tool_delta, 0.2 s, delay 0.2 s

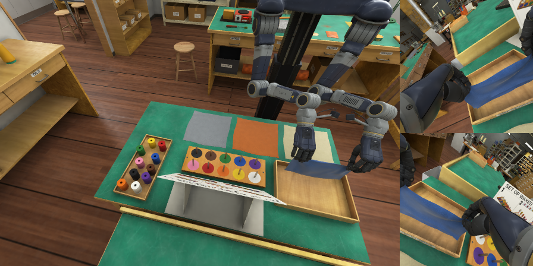R 440 666 418, 8 98 -16, -22 -14 -97, 0, tips 16 46 121, 21 58 125, 4 56 125, -12 52 121, -27 54 109. L 618 664 374, -15 98 -11, 22 14 97, 0, tips 15 -48 121, 21 -58 125, 3 -55 124, -12 -52 121, -28 -54 109. Base. Camera 836, 0 77 64, 100 0 0

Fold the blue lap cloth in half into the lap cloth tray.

Rt504523487i499482493m501491496r500500500l500500500 Lt504478487i499519492m501507497r500499500l500500500 B500500500
